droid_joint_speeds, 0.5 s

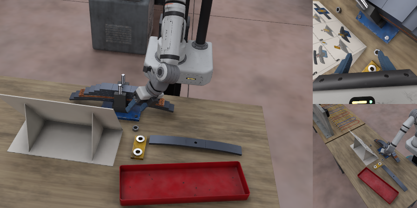R joints 0 26 113 -42 50 -9, 540 -113 127, 0 -51 -86, -64 66 -39, 66. Torso joints 480. Base. Camera 1531 17 1059, -74 -4 -67, -10 99 6

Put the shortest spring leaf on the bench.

[-0.25, -0.07, 0.59, -0.84, 0.56, -0.24, 0.40, 0.000, 0.000, 0.000, 0.000]
